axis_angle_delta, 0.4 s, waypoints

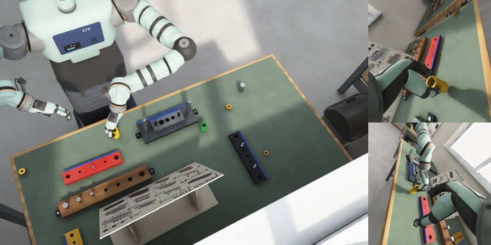R 381 -182 201, 4 16 -99, 58 80 16, 69, tips 12 -2 104, 20 80 106, 6 81 105. L 455 -17 70, 0 0 -100, -71 70 0, 25, tips 13 -19 104, 20 -56 105, 5 -57 105. Base. Camera 1042 -39 1229, -38 23 -89, 44 90 4

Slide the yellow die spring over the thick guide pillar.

right position: 0.0 0.1 0.1; rotation: -0.49 -0.87 -0.06 0.1; gripper: 7.0; index: 0.0 0.0 0.0; middle: 0.0 0.1 0.0
left position: 0.5 4.1 9.2; rotation: 0.64 0.76 -0.09 0.1; gripper: 1.0; thumb: 0.0 -1.3 -0.3; index: -0.1 0.7 -0.2; middle: 0.0 0.7 -0.2
